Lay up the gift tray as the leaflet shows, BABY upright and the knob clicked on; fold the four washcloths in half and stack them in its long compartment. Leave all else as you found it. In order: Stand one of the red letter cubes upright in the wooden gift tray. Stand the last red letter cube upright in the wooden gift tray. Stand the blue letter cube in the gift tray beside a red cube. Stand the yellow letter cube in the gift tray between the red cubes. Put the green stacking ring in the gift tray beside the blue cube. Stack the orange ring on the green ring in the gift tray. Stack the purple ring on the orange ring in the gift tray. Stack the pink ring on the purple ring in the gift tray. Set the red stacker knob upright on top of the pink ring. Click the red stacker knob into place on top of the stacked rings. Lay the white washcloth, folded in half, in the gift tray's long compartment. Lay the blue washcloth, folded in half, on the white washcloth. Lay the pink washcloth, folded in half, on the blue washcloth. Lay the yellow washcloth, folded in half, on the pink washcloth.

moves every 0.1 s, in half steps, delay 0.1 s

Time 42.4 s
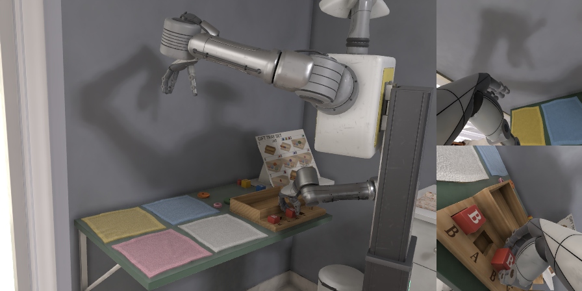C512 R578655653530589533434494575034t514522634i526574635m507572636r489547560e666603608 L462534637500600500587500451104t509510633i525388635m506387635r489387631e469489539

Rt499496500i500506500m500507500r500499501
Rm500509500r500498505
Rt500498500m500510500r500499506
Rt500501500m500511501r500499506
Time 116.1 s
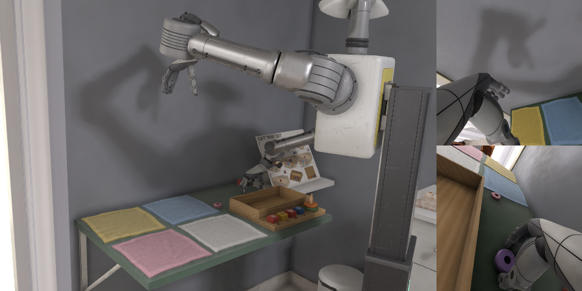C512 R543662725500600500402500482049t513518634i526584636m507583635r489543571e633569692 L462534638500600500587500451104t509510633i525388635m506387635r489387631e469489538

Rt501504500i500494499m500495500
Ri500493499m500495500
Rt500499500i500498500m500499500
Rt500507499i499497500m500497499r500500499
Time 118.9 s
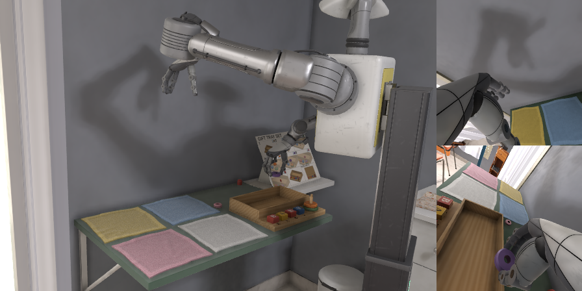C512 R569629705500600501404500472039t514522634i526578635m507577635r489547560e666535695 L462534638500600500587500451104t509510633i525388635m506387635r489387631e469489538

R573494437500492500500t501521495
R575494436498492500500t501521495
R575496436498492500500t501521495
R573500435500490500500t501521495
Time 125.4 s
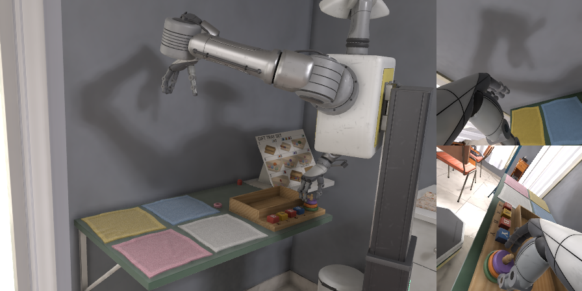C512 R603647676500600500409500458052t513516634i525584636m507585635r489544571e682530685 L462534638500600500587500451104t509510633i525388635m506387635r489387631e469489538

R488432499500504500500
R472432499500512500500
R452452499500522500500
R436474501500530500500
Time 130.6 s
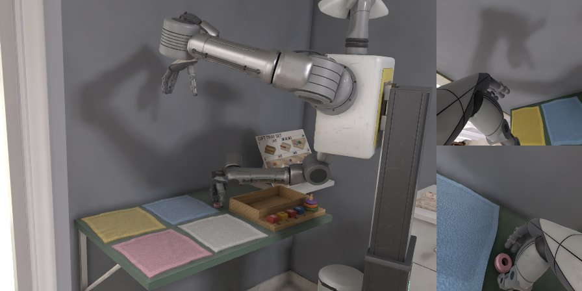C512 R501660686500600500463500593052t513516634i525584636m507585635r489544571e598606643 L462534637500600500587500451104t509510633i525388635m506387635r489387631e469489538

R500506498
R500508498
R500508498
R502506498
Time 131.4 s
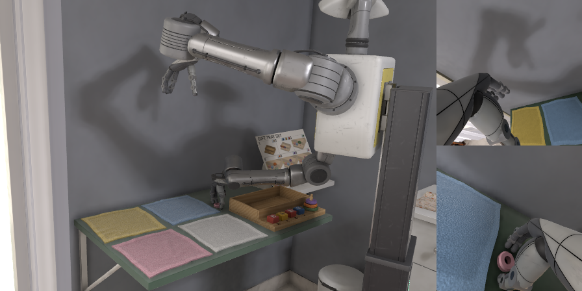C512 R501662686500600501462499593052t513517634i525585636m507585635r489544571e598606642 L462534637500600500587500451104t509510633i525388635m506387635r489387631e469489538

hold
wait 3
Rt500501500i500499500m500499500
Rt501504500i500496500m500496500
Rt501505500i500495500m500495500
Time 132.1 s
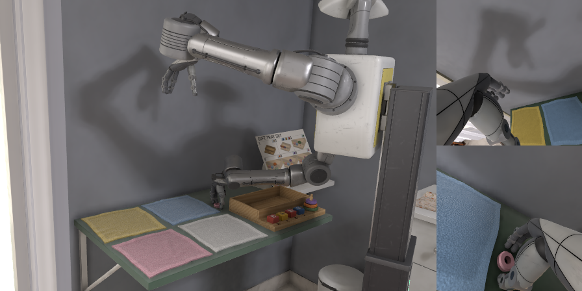C512 R501662686500600501462499593052t513517634i525584636m507585635r489544571e598606642 L462534637500600500587500451104t509510633i525388635m506387635r489387631e469489538

Ri500495500m500495500
Rt501504500i500495500m500495500
Ri500495500m500495500
Rt500503500i500494500m500495500
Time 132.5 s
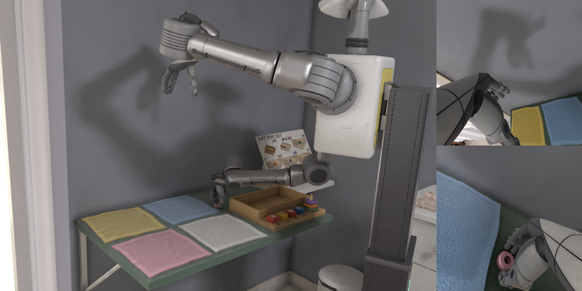C512 R501662686500600501463499593041t514521634i525579636m507579635r489544571e598606642 L462534637500600500587500451104t509510633i525388635m506387635r489387631e469489538

Rt500503500i500494500m500495500
Rt501503500i500494500m500495500
Rt500500501i500494500m500495500
Rt500502500i500498499m500499499
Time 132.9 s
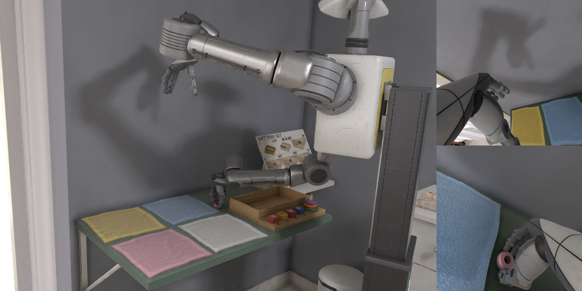C512 R501662686500600501463499593034t514524634i526574636m507574635r489544571e598606642 L462534637500600500587500451104t509510633i525388635m506387635r489387631e469489538

Rt501511498i499495498m500497498r500500498
Rt502519495i499493497m499494497r500500497
Rt502522494i499491497m499492497r500500497
Rt502521495i499489498m499491498r500500497
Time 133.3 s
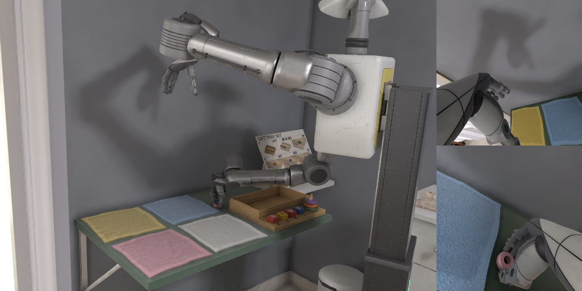C512 R501662686500600500463500593031t514524634i526572635m507572635r489544570e598606642 L462534637500600500587500451104t509510633i525388635m506387635r489387631e469489538

Rt501519495i498488497m500491497r500500497
Rt501519495r500500497
Rt501519495r500500497
Rt501519495r500501497
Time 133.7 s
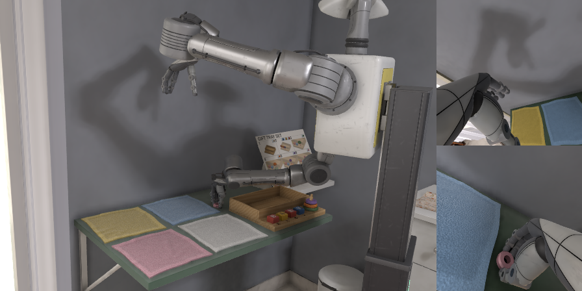C512 R501662686500600500463499593029t515526634i526572636m506571635r490544566e598606642 L462534637500600500587500451104t509510633i525388635m506387635r489387631e469489538

Rt501519495r500501497
R502490498t501519495r500501497
R502476498t501519495m500492497
R504458498500498500500t501519495r499501498
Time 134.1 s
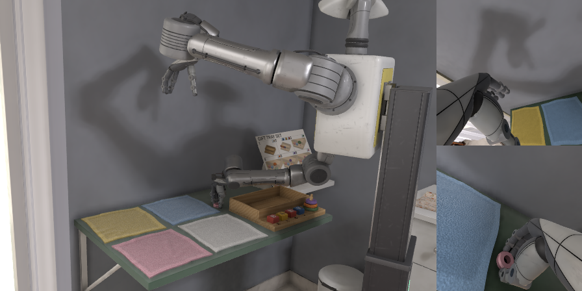C512 R501662686500600500463500593029t515526634i526572635m507571635r489545562e598606642 L462534637500600500587500451104t509510633i525388635m506387635r489387631e469489538

R508444499t501519495
R518430498500496500500t501520495r500501499
R531418495500492500500t501520495r500501500
R547418495500488498500t501519495e542500523
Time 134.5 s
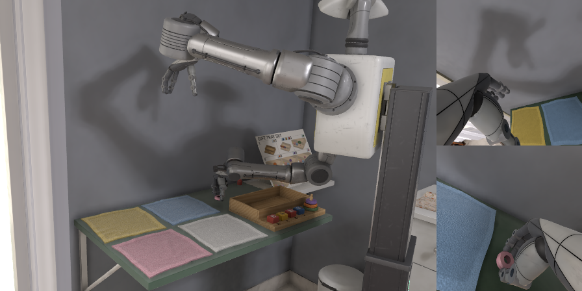C512 R503651686499600500461499592029t515526634i526572635m507571635r489546560e600606643 L462534637500600500587500451104t509510633i525388635m506387635r489387631e469489538

R563426495500484498500t501519495
R575440494498480498500t501520495
R585452491498478500500t501520495
R592464490498476500500t501520495
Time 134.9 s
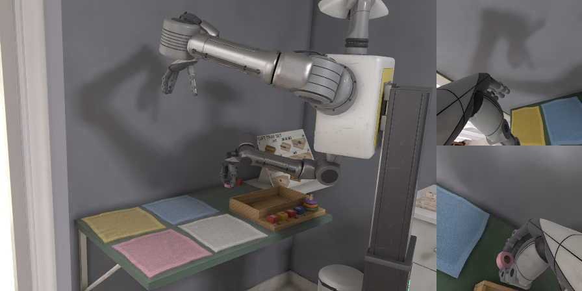C512 R514637685500600501451499587029t515526634i526572635m507571635r489547560e612607647 L462534637500600500587500451104t509510633i525388635m506387635r489387631e469489538

R596472490500476498500t501520495e602488521
R596478490500474498500t500520495
R596484490498474498500t500520495
R598488490498474500500t500520495
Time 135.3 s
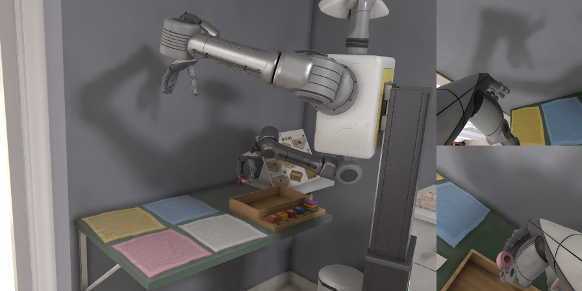C512 R533630683500600501437499578029t515526634i526572635m507571635r489547560e634605650 L462534637500600500587500451104t509510633i525388635m506387635r489387631e469489538

R600490490500474500500t500520495
R600492488500474500500t500520495
R598492488498476500500t500520495
R598494488498476500500t500520495
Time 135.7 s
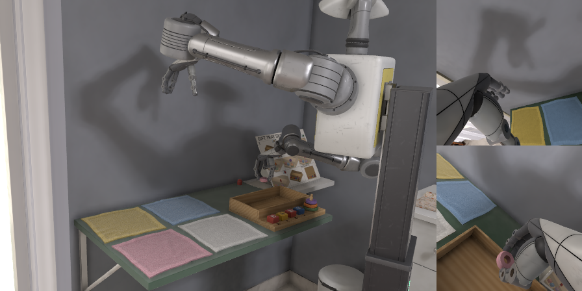C512 R551629681500600501425499567029t515526634i526572635m507571635r489547560e658597650 L462534638500600500587500451104t509510633i525388635m506387635r489387631e469489539

R596496488500476500500t500520495e610422506
R596498490500474498500t500520495e608412503
R598498490498474498500t500520495e601406499
R598500488498476500500t500520495e595400494
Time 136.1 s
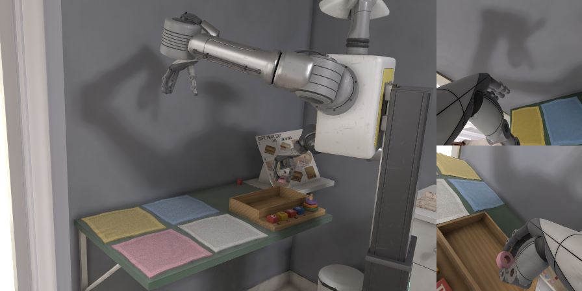C512 R573628679500600501414500550029t515526634i526572635m507571635r489547560e682582650 L462534638500600500587500451104t509510633i525388635m506387635r489387631e469489538

R598502486500476500500t500520495e587394493
R592508490500476500500t500520495e571398495
R585516491500478500500t500520495
R565526493500484500500t500520495
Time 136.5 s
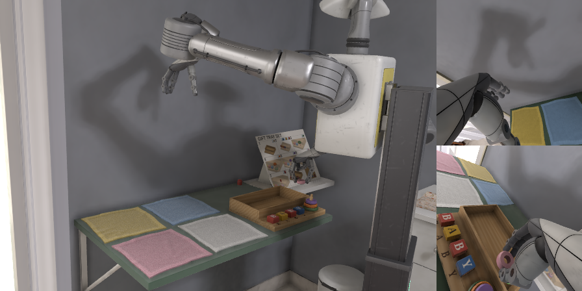C512 R593629677500600500406500534029t515526634i526572635m507571635r489547560e700561648 L462534638500600500587500451104t509510633i525388635m506387635r489387631e469489538

R545536493500488500500t500520495
R525538495t500520495
R512534497t500520495
R504520496t500520495
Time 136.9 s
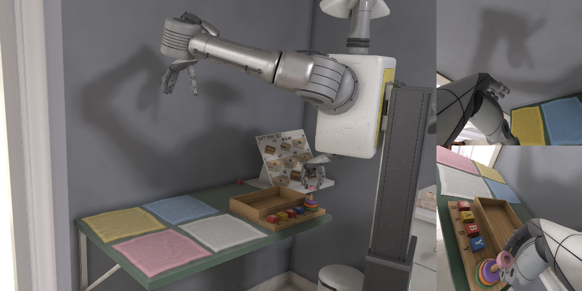C512 R602634677500600500403500526029t515526634i526572635m507571635r489547560e705553647 L462534638500600500587500451104t509510633i525388635m506387635r489387631e469489538

Rt499520495
Rt499520495
Rt499520495
Rt499520495
Rt499520495
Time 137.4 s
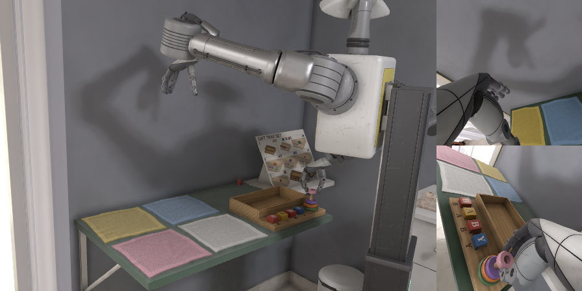C512 R603638676500600500403500526029t515526634i526572635m507571635r489547560e705554646 L462534638500600500587500451104t509510633i525388635m506387635r489387631e469489538

Rt499520495
Rt499520495
Rt499520495
R498498498500498500500t499520495m500493498
Rt499520495
R500498498t499520495
R502500496t499520495m500492497
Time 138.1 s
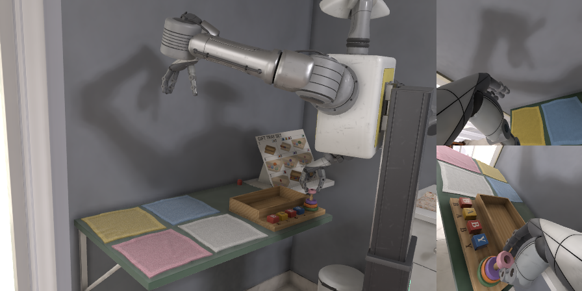C512 R603638676500600500403500525030t515526634i526572635m507571635r489547560e704554647 L462534638500600500587500451104t509510633i525388635m506387635r489387631e469489538

R500504496t499520495
R500508496t499520495
R500510496t499520495
R502510498t499520495
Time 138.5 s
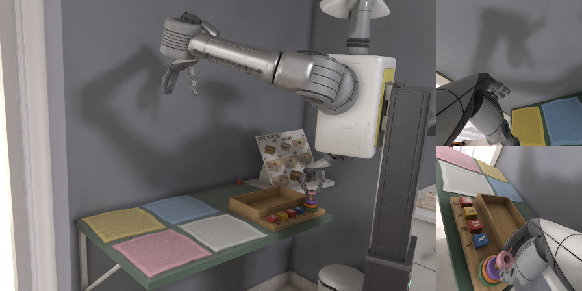C512 R603640676500600500403500525030t515526634i526572635m507571635r489547560e704555646 L462534638500600500587500451104t509510633i525388635m506387635r489387631e469489538

R502508498t499520495
R500504498t499520495
R500504496t499520495
R500504496t499520495
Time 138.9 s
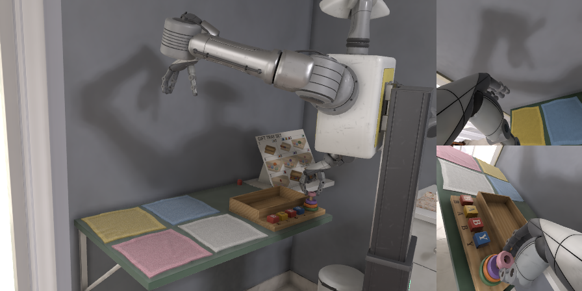C512 R603641676500600500403500525030t515526634i526572635m507571635r489547560e704556646 L462534638500600500587500451104t509510633i525388635m506387635r489387631e469489538

R500504498t499520495
R500504498t499520495
R502504498t499520495
R502504498t499520495
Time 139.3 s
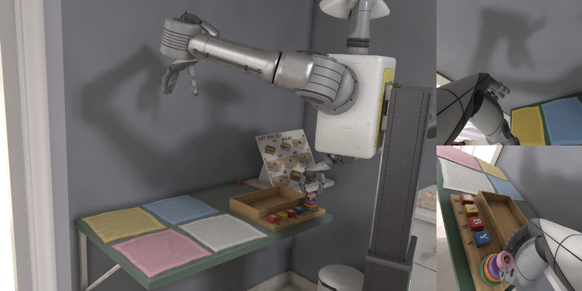C512 R603643676500600500403500525030t515526634i526572635m507571635r489547560e703557645 L462534638500600500587500451104t509510633i525388635m506387635r489387631e469489538

R500504498t498520495
R500504496t498520495
R500504496t498520495
R500504498t498520495
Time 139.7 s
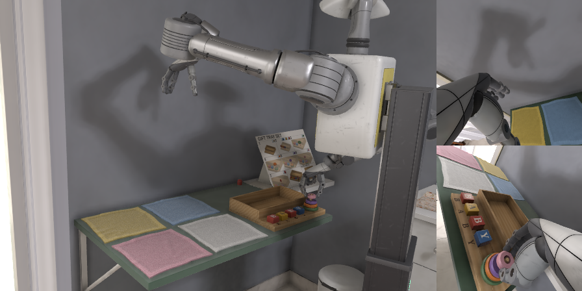C512 R603644676500600500403500525030t515526634i526572635m507571635r489547560e703558645 L462534638500600500587500451104t509510633i525388635m506387635r489387631e469489538

R500506498t498520495
R500508498t498520495
R500508498t498520495
R500504498t498520495
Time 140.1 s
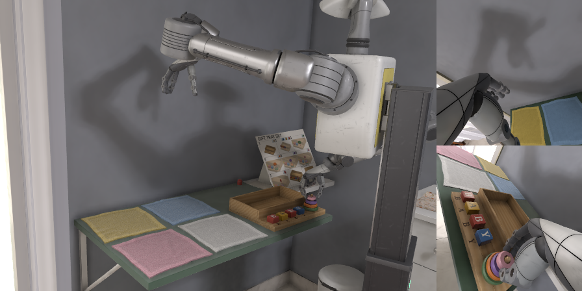C512 R603646676500600500403500525030t515526634i526572635m507571635r489547560e703559645 L462534638500600500587500451104t509510633i525388635m506387635r489387631e469489538

Rt498520495
Rt498520495
Rt498520495
Rt498520495
Rt499513497i499493498m500495498
Rt500503500i500498500m500499500
Rt500499500i500501500m500501500
hold
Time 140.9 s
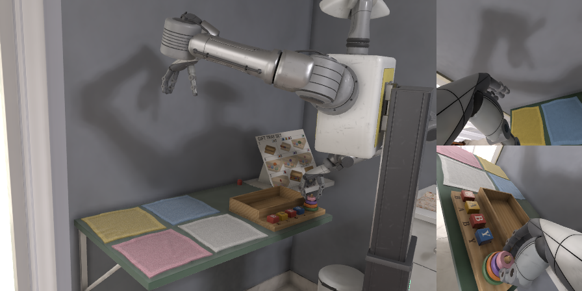C512 R603646676500600500403500525030t514526634i526572635m507571635r489547560e702559645 L462534638500600500587500451104t509510633i525388635m506387635r489387631e469489538

Ri500501500m500501500
Rt500500499i500501500m500501500
Rt500497500i500504500m500504500
Rt499495500i500506500m500507500r500498504
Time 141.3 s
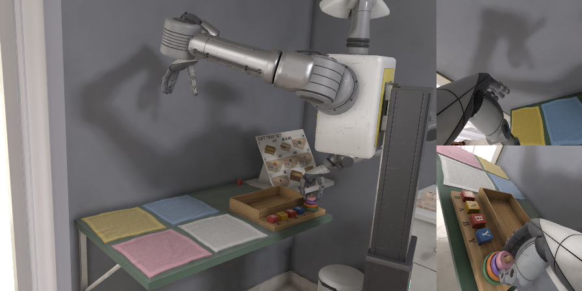C512 R603646676500600500403500525034t514524634i526574636m507573635r489547560e702559645 L462534638500600500587500451104t509510633i525388635m506387635r489387631e469489538

Rt499497501r500499506
Rt500499500m500503500r500499506
Rt500502500r500499506
Rr500499505
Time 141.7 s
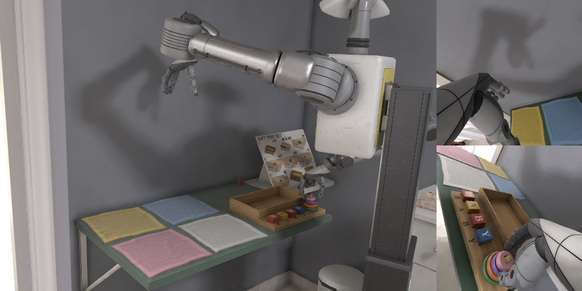C512 R603646676500600500403500525044t514520634i526580636m507580635r489545566e702559645 L462534638500600500587500451104t509510633i525388635m506387635r489387631e469489538

Rr500499504
hold
hold
R500486498i500499500
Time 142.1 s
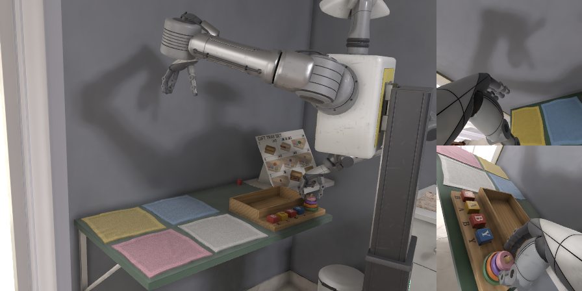C512 R603646676500600500403500525042t514522634i526580636m507580635r489544571e702559645 L462534638500600500587500451104t509510633i525388635m506387635r489387631e469489538

R498470500500502500500t500505499i499496499m500497499r500500499
R492454503500506500500t500501500i500499500m500499500r500499500
R481444510500510500500
R457444522500518500500
